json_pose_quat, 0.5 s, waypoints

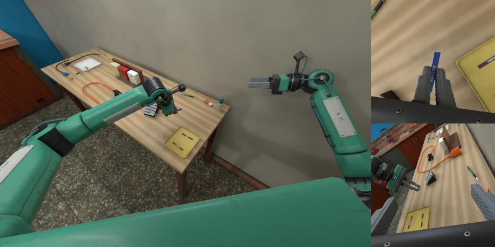R 578 -370 275, 51 82 -25, 74 -57 -36, 110. L 622 -39 118, 32 -33 -89, -95 -4 -32, 8. Camera 130 -14 620, 62 -10 -78, -16 -99 0
{"right": {"position": [0.578, -0.370, 0.275], "rotation": [0.394, -0.752, -0.247, -0.466], "gripper": 0.110}, "left": {"position": [0.622, -0.039, 0.118], "rotation": [0.004, 0.682, -0.693, 0.235], "gripper": 0.008}}

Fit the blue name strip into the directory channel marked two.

{"right": {"rotation": [0.394, -0.753, -0.247, -0.466]}, "left": {"position": [0.732, 0.126, 0.093], "rotation": [0.042, 0.493, -0.826, 0.270], "gripper": 0.007}}
